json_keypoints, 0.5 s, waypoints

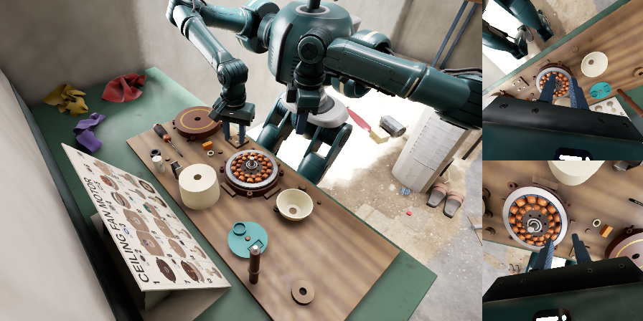R 391 55 957, 1 0 -100, 50 -87 0, 36. L 300 216 1052, 0 -1 -100, 70 72 -1, 27. Base. Camera 775 545 1485, -45 -54 -71, -76 65 -1
{"right": {"points": [390.7, 54.9, 1077.5, 377.5, 79.0, 957.4, 405.2, 30.5, 957.6]}, "left": {"points": [299.4, 217.2, 1171.8, 315.9, 232.5, 1051.6, 283.3, 198.9, 1052.0]}, "base": [0.0, 0.0, 0.000]}

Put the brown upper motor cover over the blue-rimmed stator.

{"right": {"points": [415.6, -113.9, 1053.2, 417.6, -89.5, 933.3, 413.1, -137.6, 933.1]}, "left": {"points": [299.2, 82.6, 1121.2, 315.7, 97.9, 1001.0, 283.1, 64.4, 1001.4]}, "base": [0.0, 0.2, 0.000]}
